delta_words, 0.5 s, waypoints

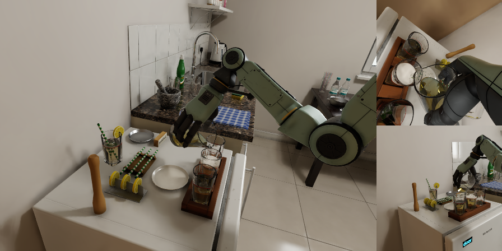R 60 359 655, -12 94 33, -67 17 -72, 91, tips 20 5 149, 28 117 151, 6 112 150, -16 111 146. Camera 527, 4 45 89, 100 -9 0

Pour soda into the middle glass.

R up 2 tipaway 0 close 15t502537496i500490502m498487499r500500500
